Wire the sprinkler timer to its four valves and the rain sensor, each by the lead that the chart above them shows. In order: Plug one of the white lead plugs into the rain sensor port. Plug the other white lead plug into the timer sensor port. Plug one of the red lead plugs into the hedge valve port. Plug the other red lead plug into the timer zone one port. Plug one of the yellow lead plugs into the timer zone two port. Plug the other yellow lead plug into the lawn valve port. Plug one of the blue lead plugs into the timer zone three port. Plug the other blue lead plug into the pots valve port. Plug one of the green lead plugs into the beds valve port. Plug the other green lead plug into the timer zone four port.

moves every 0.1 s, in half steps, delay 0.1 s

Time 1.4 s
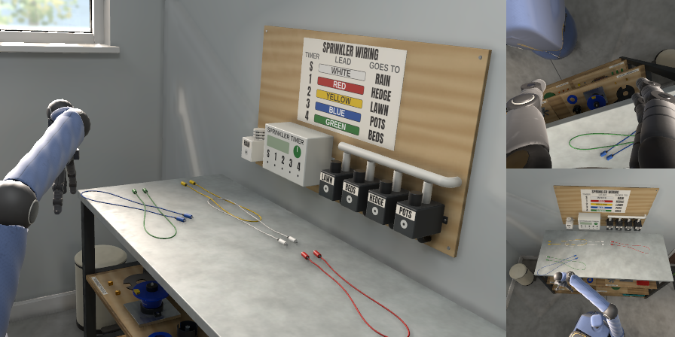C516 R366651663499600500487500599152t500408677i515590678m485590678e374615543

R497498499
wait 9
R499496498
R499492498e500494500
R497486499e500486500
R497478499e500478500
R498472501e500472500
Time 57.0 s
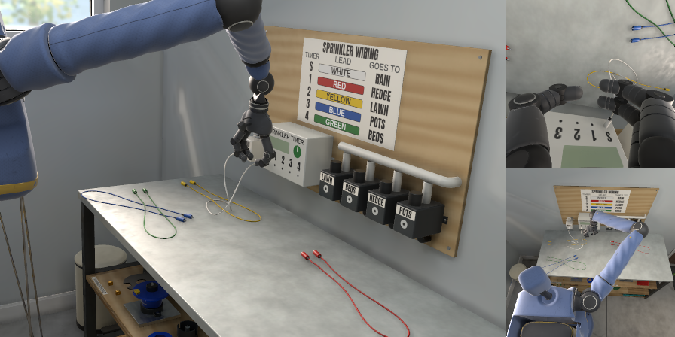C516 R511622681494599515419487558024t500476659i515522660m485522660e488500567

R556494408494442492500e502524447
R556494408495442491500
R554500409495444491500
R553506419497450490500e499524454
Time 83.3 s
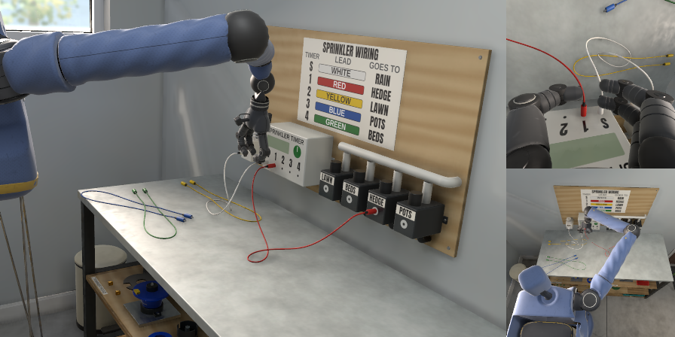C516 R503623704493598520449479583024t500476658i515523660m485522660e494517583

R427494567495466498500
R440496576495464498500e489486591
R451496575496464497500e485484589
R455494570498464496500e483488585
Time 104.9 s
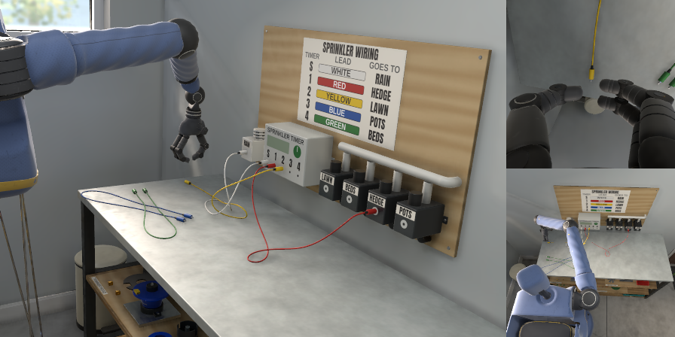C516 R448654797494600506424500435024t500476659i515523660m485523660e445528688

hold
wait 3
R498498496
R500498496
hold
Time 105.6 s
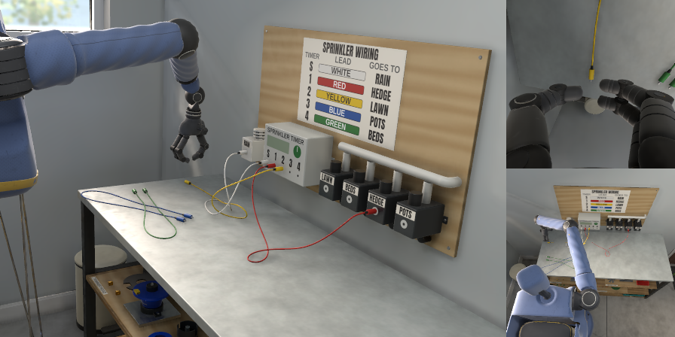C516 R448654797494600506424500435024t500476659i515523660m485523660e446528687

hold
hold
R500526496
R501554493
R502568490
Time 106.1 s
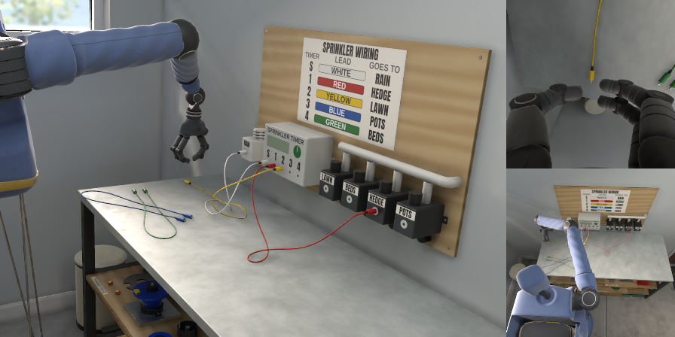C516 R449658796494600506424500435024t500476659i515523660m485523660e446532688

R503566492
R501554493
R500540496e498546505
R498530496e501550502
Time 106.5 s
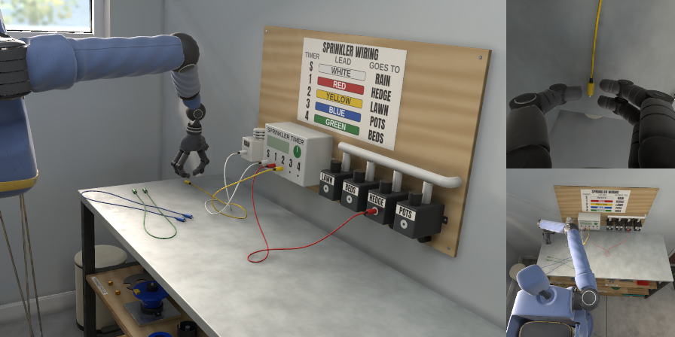C516 R449671795494600506424499435024t500476659i515523660m485523660e447541688

R498528496
R499526498
R497520499t500504500i500496500m500496500
R495514498t500505500i500495500m500495500
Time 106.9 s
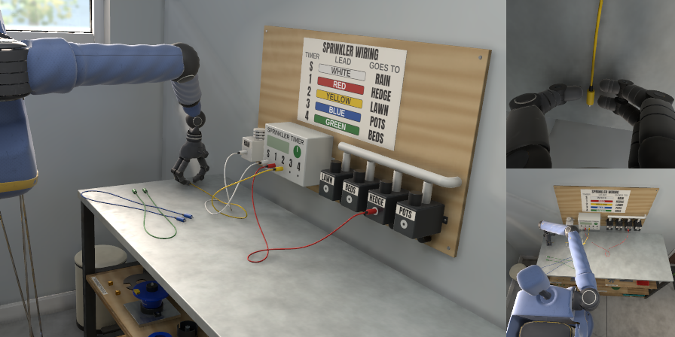C516 R450678795494600506424500435024t500476659i515523660m485523660e447547688

R497504499i500495500m500495500
Rt500503500i500496501m500495500
Rt500503500i500496501m500495500
Rt500503500i500496501m500495500
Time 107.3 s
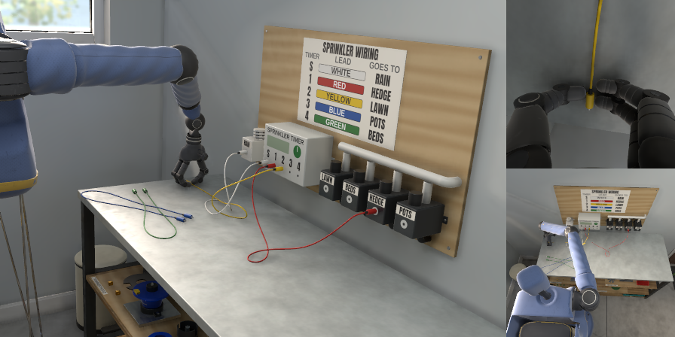C516 R449679795494600506424500435012t500482659i515517659m485516660e446548689

Rt500504500i500496501m500495500
Rt500498500i500496501m500500499
Rt500498500i500496501m500501500
Ri500496501
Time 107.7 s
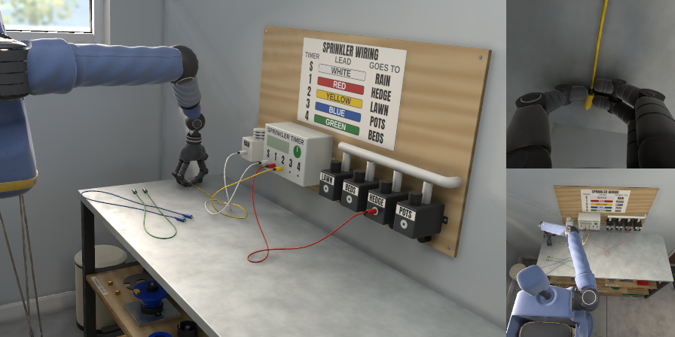C516 R449679795494600506424500435008t500483659i515512659m485514660e446548689

Ri500496501
Ri500496501
Ri500496501
Ri500496501
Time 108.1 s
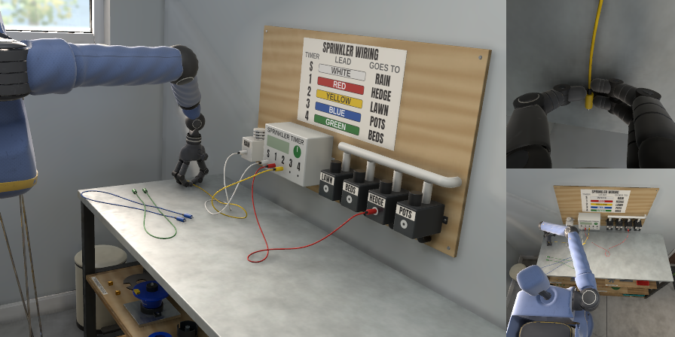C516 R449679795494600506424500435007t500482659i515508659m485515660e446548689

Ri500496501
Rt500502499i500501500m500499499
Rt500508496i500496498m500493497
Rt500515492i500491494m500488494
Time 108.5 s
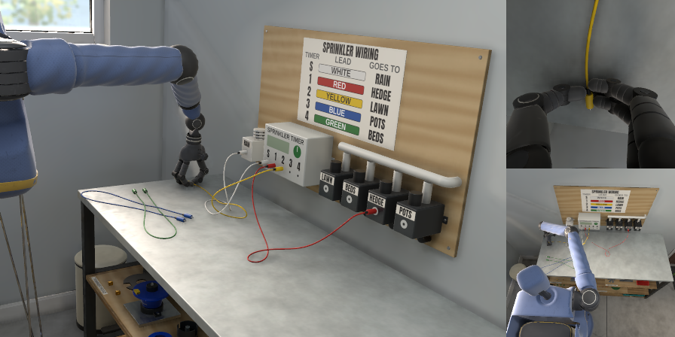C516 R449679795494600506424500435006t500482658i515506659m485515660e446548689

Rt500518489i500487492m500485491
R497498499t500517490i500488493m500485492
R497496499
R497492499i500489494m500485493
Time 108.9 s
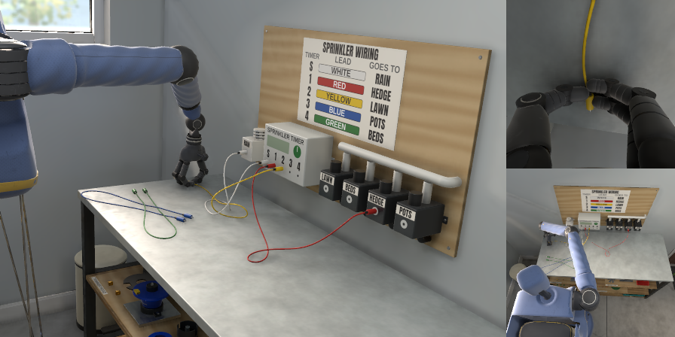C516 R450679795494600506424500435000t500486657i515503658m485513659e446548688

R497490499t500514492i500491495m500486494
R497486499t500511494i500494497m500489495
R497482499t500508496i500496498m500491496
R499474498m500491496
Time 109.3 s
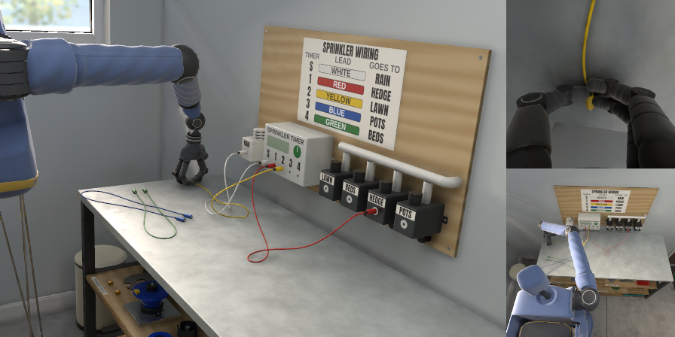C516 R449677795494600506424500435000t500486658i515503658m485513660e447546688

R499466498
R499462498
R498462496
R498468496
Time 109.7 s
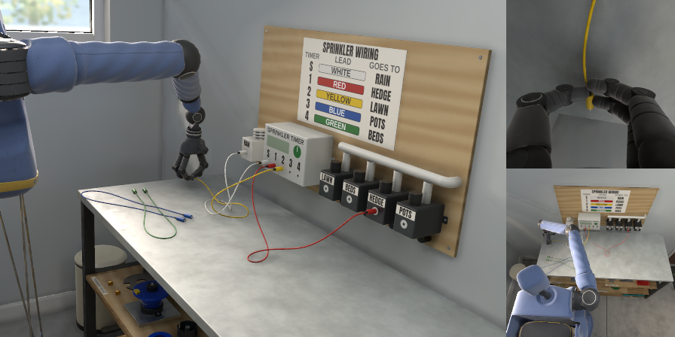C516 R449671795494600507424500435000t500486658i515503659m485513660e448541687

R497476499
hold
R497494499500498500500
hold
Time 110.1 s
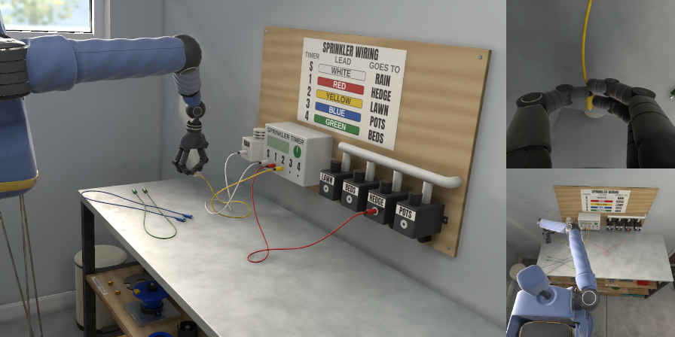C516 R449667795494600506424500435000t500486658i515503659m485513660e448540687

hold
hold
hold
R497470499
R497438499
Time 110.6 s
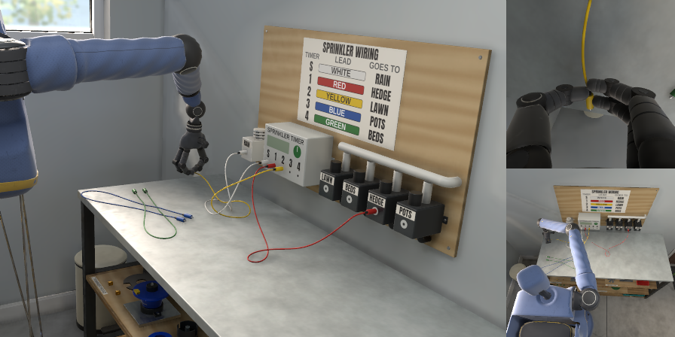C516 R449665795494600506425500434000t500486658i515503659m485513660e449538686

R499410498t500509495i500494497m500490496
R496398497i500495497m500491496
R499390498i500494497m500490496
R500388496498502501500t500511493i500492495m500488494e489434497
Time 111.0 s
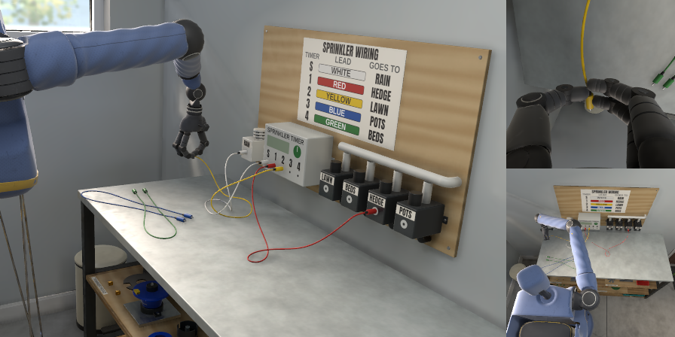C516 R449644795495600507425501434000t500486658i515503659m485513661e450525683

R506392486498506501500t500513492i500491494m500487493
R514400470498512501500t500515491i500490493m500486492
R530426444497520504500t500517490i500489493m500484492
R546456420497526504500t500518489i500487492m500483491
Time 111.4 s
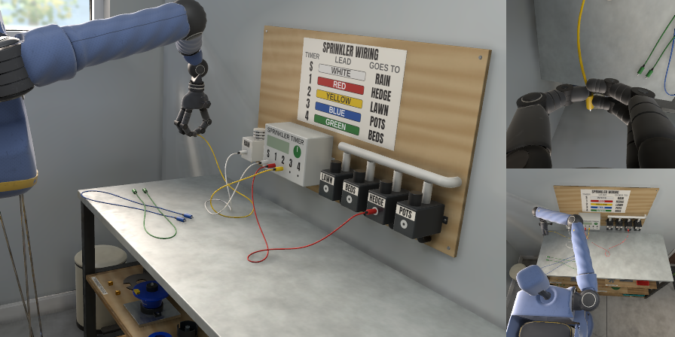C516 R453624788495600507419500441000t500486658i515503659m485513661e454511675

R555482406497528504500t500518488
R555498402497530504500t500517489i500488492
R553504403497530504500e562504416
R553504403496532505500
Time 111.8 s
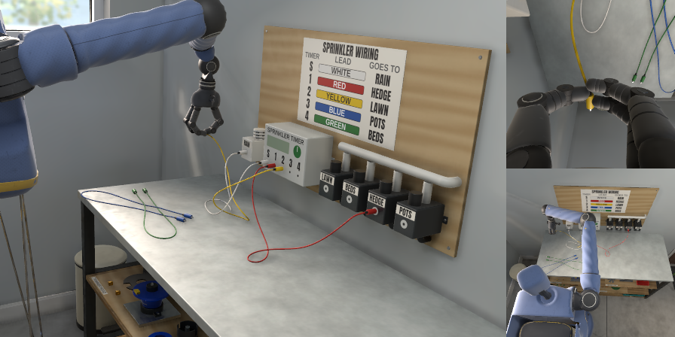C516 R465622768494600507408497460000t500486659i515502659m485513661e470510655

R550500405496532505500
R552504404498534505500t500518488i500487492
R552502405498534505500
R554502405497534504500t500515490i500489493m500484492e540508412
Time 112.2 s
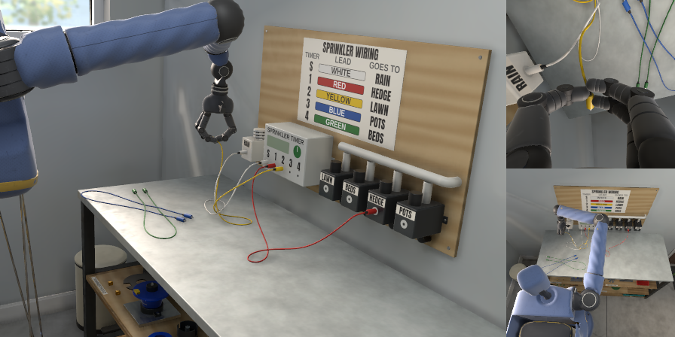C516 R477623747492599508401494485000t500486659i515502659m485513661e482513634

R553502407497536504500i500490493m500485492e528482414
R551502406498536505500t500515491e525486413
R551500406498536505500t500514491i500490494m500485493e527502405
R552502405500536504500i500491494m500486493
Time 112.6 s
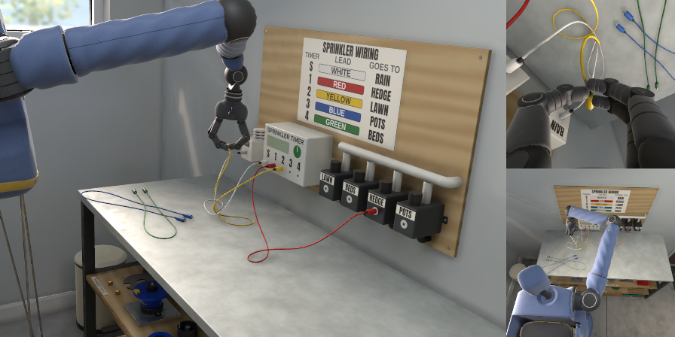C516 R490624724492599510402490515000t500486659i515502660m485513661e488510613

R554502405500536504500t500511494i500493496m500489495
R553504403500538504500t500509495i500494496m500490495
R552502404500538504500e515518402
R552502405500536504500t500511494m500489495e510514405
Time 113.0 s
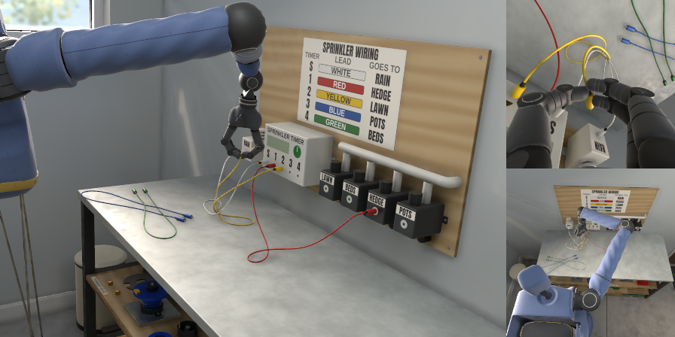C516 R501625705491599512409487539000t500486659i515503660m485513661e493514590

R551500406500534504500t500510494e507520409
R551502406500536504500m500490495e503520406
R551502406501536502500
R552502405501534502500
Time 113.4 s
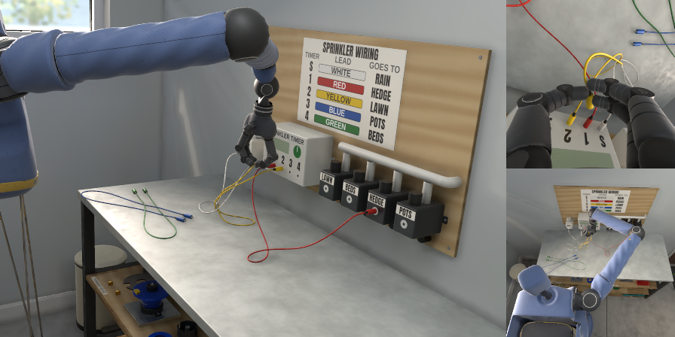C516 R514626682493598516425484564000t500486659i515503660m485513661e493517569

R554502405502532504500
R552502405502532504500e489518413
R552500405501530502500e486514415
R551500406501530502500e484514421
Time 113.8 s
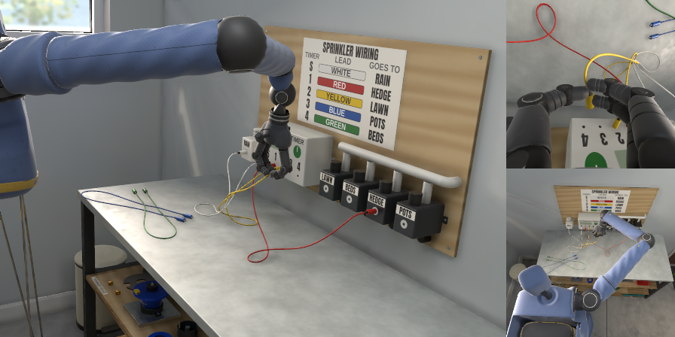C516 R525627664494598519440482578000t500486659i515503660m485513661e491521549

R546502415501526502500
R543502426500522500500
R541504440500518500500
R543506457502514499500
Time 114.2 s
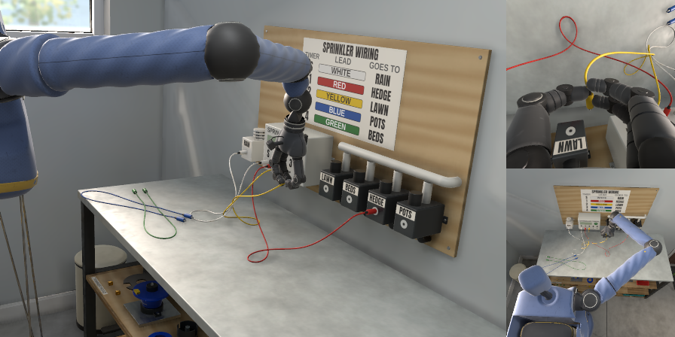C516 R535628648496598521455480587000t500486659i515503660m485513661e488524536

R547512482500510500500
R547516505500508500500e511506530
R541514519i500493495m500489494
R531510520t500512492i500491494m500487493
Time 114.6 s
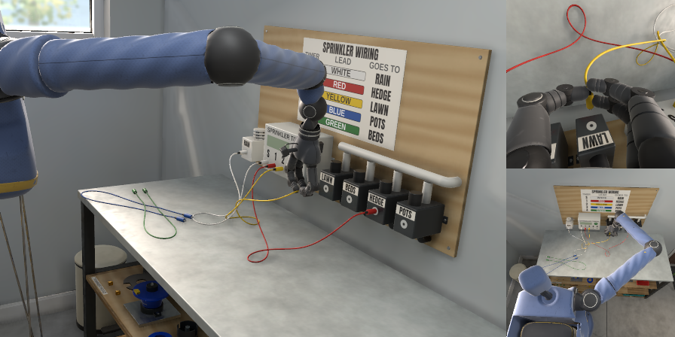C516 R546632647497598521460479589000t500486659i515503660m485513661e489526539

R524504517t500512493i500492495m500488494
R518500513t500510495i500494496m500490495
R508496507
hold
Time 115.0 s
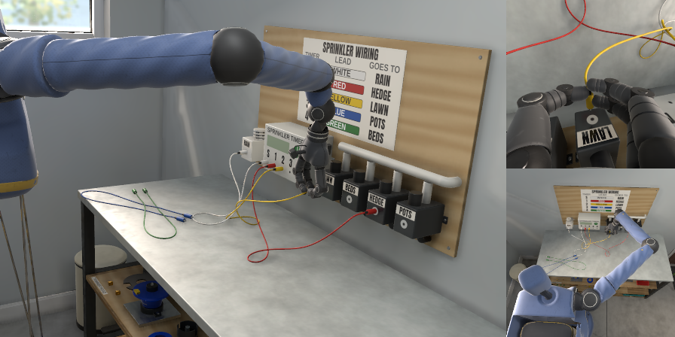C516 R550633649497598521460479589000t500486659i515503660m485513661e491526544

R496496502
hold
hold
hold
hold
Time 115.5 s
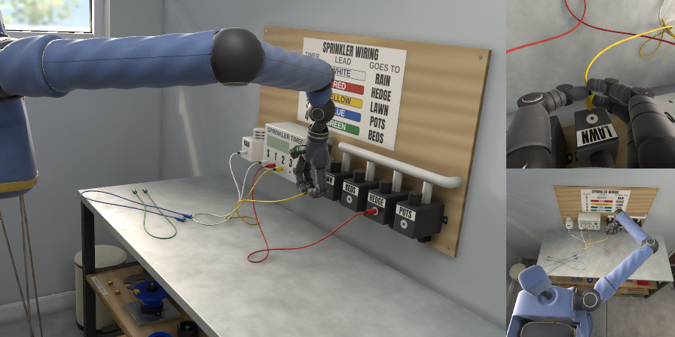C516 R550633650497598521460479589000t500486659i515503660m485513661e491526544

hold
R496494502
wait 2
R496496502
hold
R499498503
R506498508503500496500
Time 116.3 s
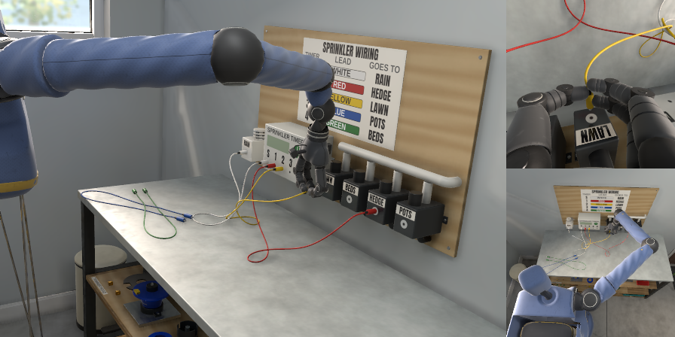C516 R550633650497598521460479589000t500486659i515503660m485513661e491526544

R514496515503500494500
R516496514502500495500
R513496511
R512496510
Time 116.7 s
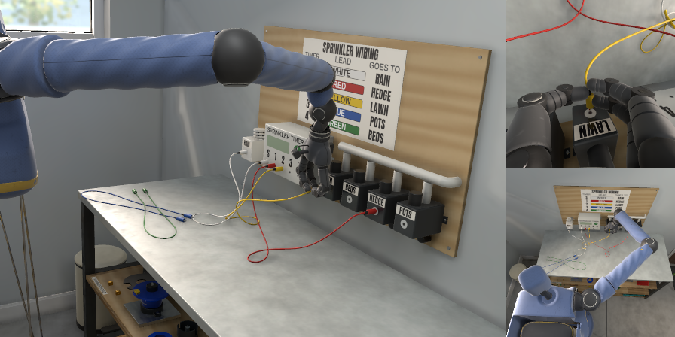C516 R554633652500597523459479589000t500486659i515503660m485513661e491527546

R509496509
R512496510t500511493i500492494m500488494
R515496512t500513492i500490494m500487493
Rt500515491i500489493m500485493
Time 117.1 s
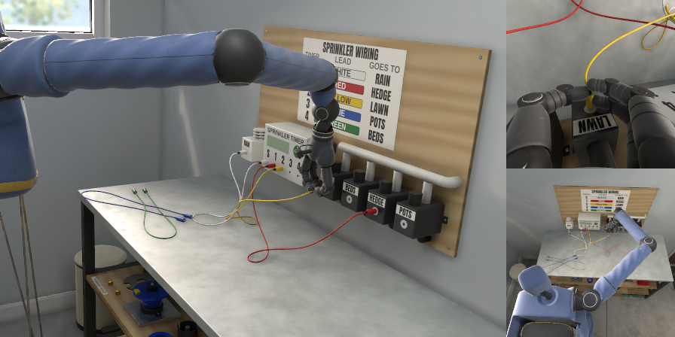C516 R556633653500597523459479589000t500486659i515503660m485513661e492527549

Rt500517489i500488492m500484491
R500498504t500518488i500487491m500482490
R496498502t500519488i500486491
hold
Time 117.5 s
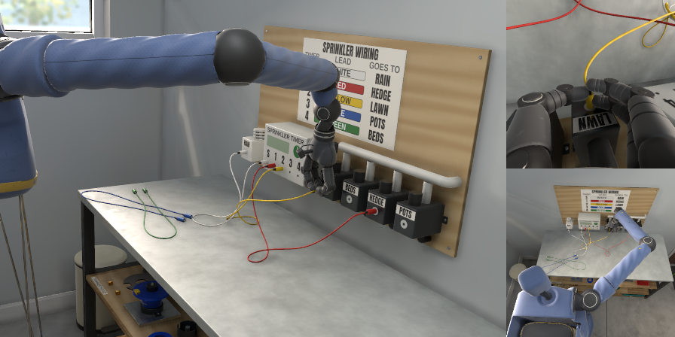C516 R557633654501597523459479589000t500486659i515502660m485513661e492527549

R496496502500500500500
Re501498506
hold
hold
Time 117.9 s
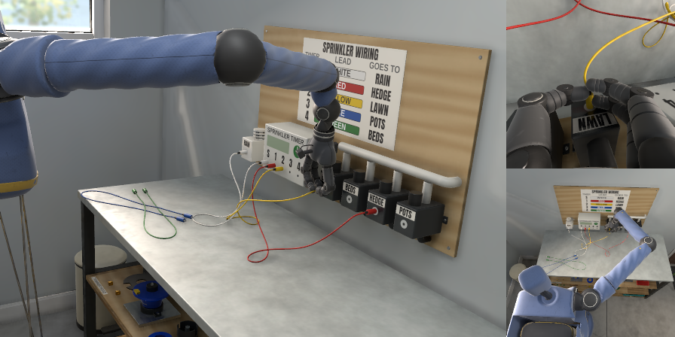C516 R557633654501597523459479589000t500486659i515502660m485513661e492526548

Ri500487491
Rt500513491i500494494m500488493
Rt500501497i500508498m500499497
Rt500493499i500516500m500506499
Rt500492500i500517501m500508499
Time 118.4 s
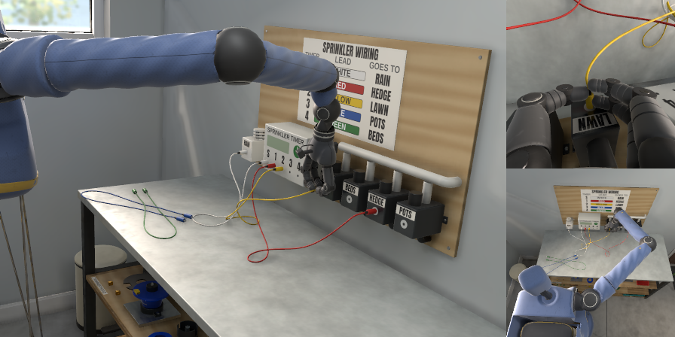C516 R557633654501597523459479589006t500484658i515510659m485515660e492526548

Rt500492501m500507500
Rt500496500i500505500m500503500
Rt500499500i500501500
Rt500501500
hold
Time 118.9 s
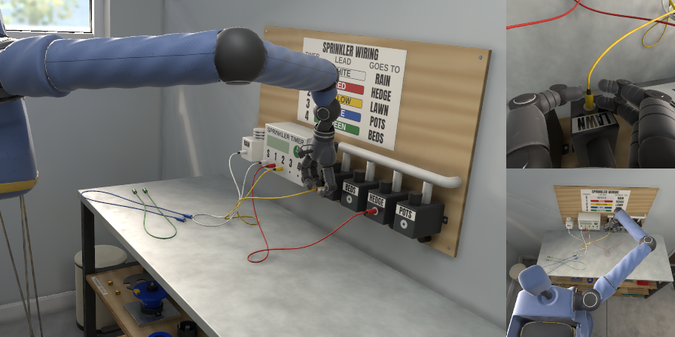C516 R557633654501597523459479589020t500478658i515521660m485521660e492526548

hold
R489476497t500498500i500502500m500502500
R479456490
R462452479
R443466469
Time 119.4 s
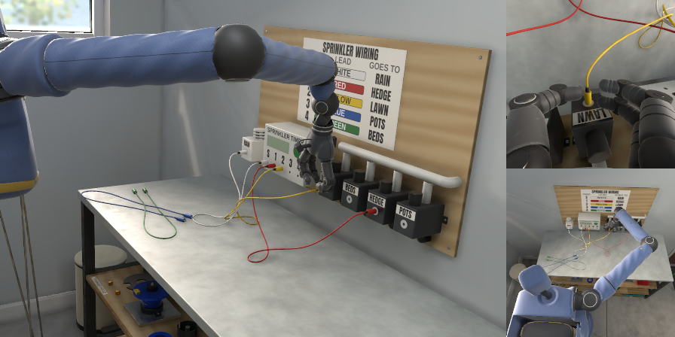C516 R553627652501597523459479589024t500476658i515522660m485522660e490524543

R423478463500502500500e480498436
R406486465498504501500e479498437
R396492491498510501500e485504458
R395494523496518500500e496504488
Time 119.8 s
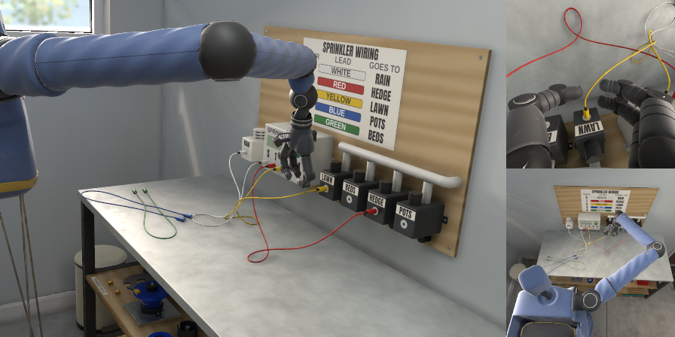C516 R534624646503597523463480591024t500476658i515522660m485523660e486523530

R400494550494524501500e508494525
R405496565494526501500e516490548
R408496570494526501500e520490564
R408494570494528501500e518474574
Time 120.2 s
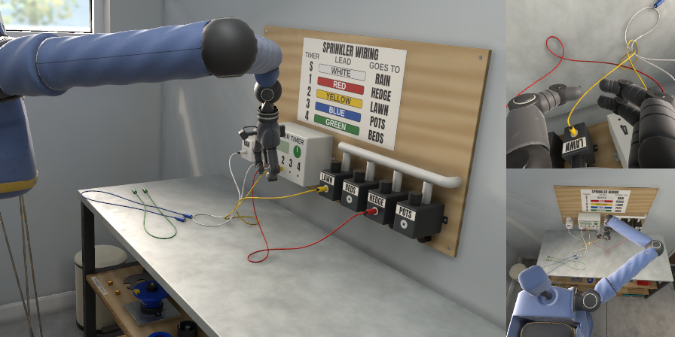C516 R514623658507598517481484597024t500476658i515522660m485523660e488521539

R409494567494530501500e514456583
R409494567494530501500e509442596
R410494569494530501500e505442605
R411494571495530503500e503454606
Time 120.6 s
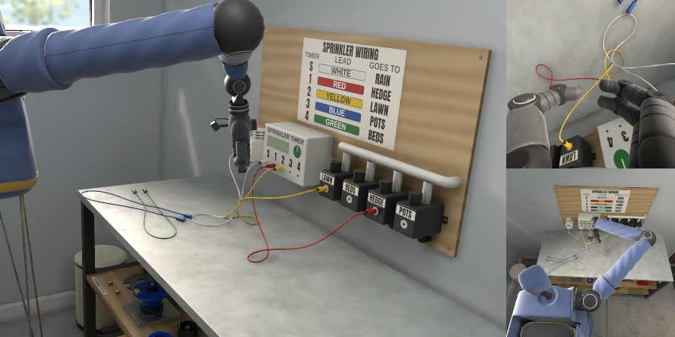C516 R495622673511599511503489599024t500476658i515522660m485523660e490508560

R411496568493532504500e495448613
R411494568493532504500e493454616
R410492569495530503500e492472610
R410494569495528503500e484470612
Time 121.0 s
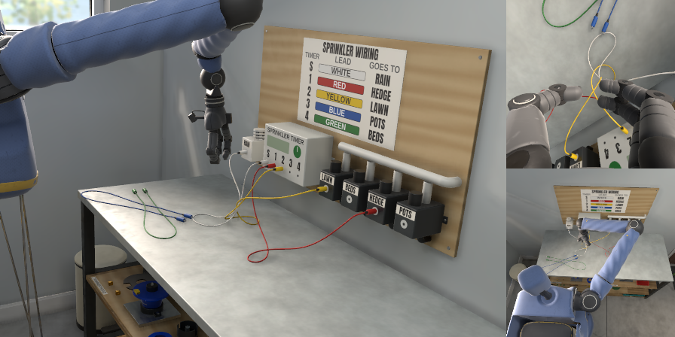C516 R477622687510599503527494596024t500476658i515522660m485523660e489499586

R411496568495528503500e474462615
R413494567495526503500e475472608
R416494564496524505500e480496596
R422496558497520504500e484506582
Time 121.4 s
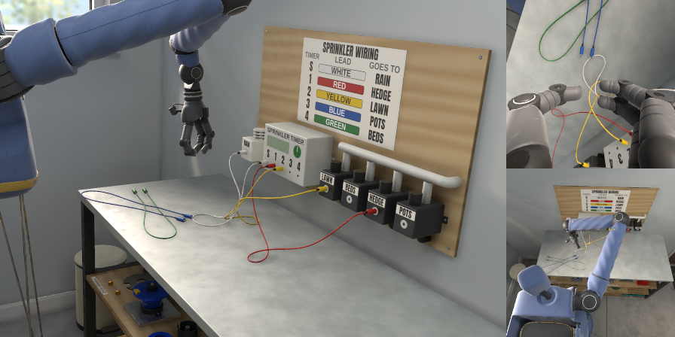C516 R459621702509600497545498589024t500476658i515522660m485523660e483492610

R442498544499514503500
R463496528498508501500
R481498512
hold
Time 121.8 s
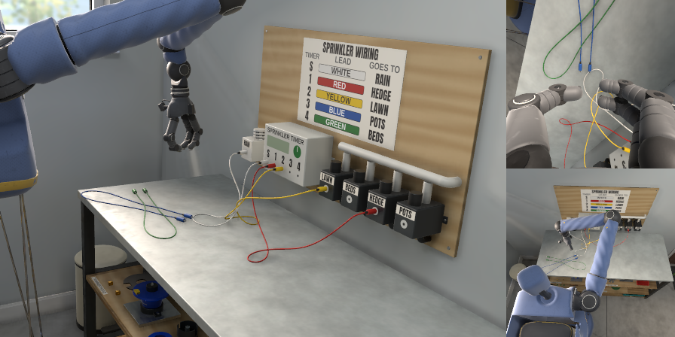C516 R450621708508600495552500586024t500476658i515522660m485523660e480493620

hold
hold
hold
R501522497
